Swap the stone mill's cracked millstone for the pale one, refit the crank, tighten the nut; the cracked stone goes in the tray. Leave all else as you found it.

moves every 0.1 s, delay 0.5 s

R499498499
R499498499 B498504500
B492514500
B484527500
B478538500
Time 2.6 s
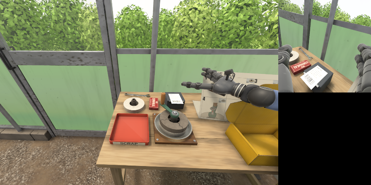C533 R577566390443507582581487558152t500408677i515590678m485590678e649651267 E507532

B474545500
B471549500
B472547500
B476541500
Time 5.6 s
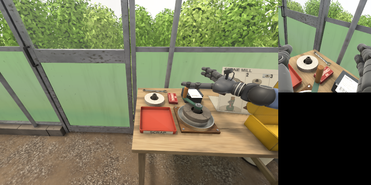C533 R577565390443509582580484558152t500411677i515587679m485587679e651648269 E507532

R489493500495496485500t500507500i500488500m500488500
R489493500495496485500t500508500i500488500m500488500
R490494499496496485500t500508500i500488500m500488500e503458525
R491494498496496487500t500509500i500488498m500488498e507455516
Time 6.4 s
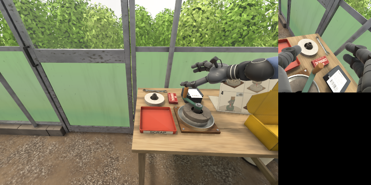C533 R568562390449543575563459566102t500433677i515557678m485557678e668606288 E507532

R492495500497496490500t500512490i500490494m500490494e505455502
R492496500496496490500t500512485i500491498m500491498e503456503
R492495500496496490500t500511485i500494500m500494500e500455505
R492496501496496490500t500510491i500496500m500496500e499457504
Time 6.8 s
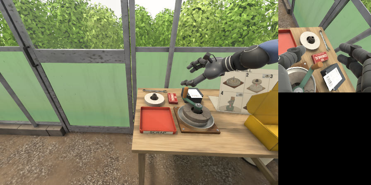C533 R565561390454554570552453571078t500442677i515543674m485543674e672586294 E507532

R491495502495495490500t500508496e496455505
R490496502495495490500t500507499e494455505
R490496503495495490500t500506500e492455505
R488495504495494490500t500505500e486453508
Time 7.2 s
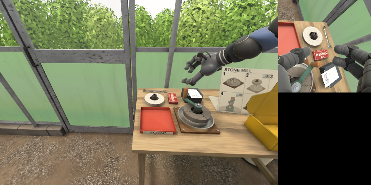C533 R562560390459565564539449577046t500459668i515528660m485528660e673565296 E507532

R487496505494494489500t500504499i500499499m500499499e482451510
R485497509493494488500t500501500i500499500m500499500e475448514
R482498515491493487500e467446519
R479501521491495489500e462449521
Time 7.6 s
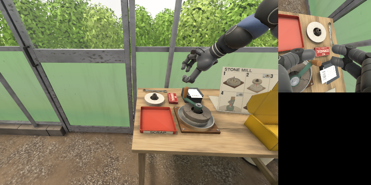C533 R559559391466575556526450583032t500470659i515524660m485524660e671544299 E507532

R479504527493498492500e463457519
R481507531495500495500e464463517
R481508532496502497500i500501500m500501500e464467515
R481508531496502498500e463469514
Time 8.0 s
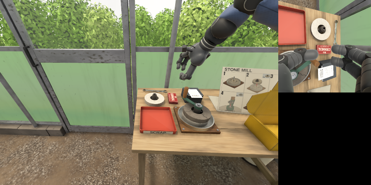C533 R554559394474585546510455589026t500475658i515524660m485524660e662522305 E507532

R481508531496502498500e460471514
R481508532497502497500e457472515
R480508533497502497500e456482519
R480508532497502498500e456490522
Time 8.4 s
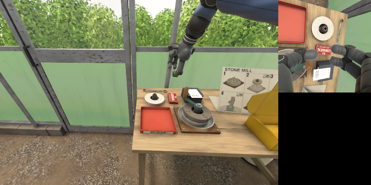C533 R546561405483592534501465594026t500475659i515523660m485523660e646501313 E507532

R481510532496502498500e453491521
R482511531496502497500e451496523
R482514530496502497500e453507526
R484519529495503497500e454515527
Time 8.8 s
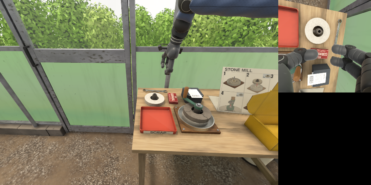C533 R539566420487595528502472596027t500474659i515524660m485524660e627487320 E507532

R486523527495503498500e455519527
R487525525495503498500
R488527523494504498500
R489527521494504498500e448519521
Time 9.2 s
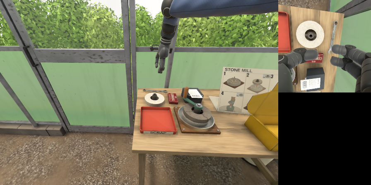C533 R531570434492597521504479598027t500474659i515524660m485524660e606482329 E507532

R491525519495503497500e448518517
R493520516496503497500e454522515
R494518513497503498500
R495514511498502499500
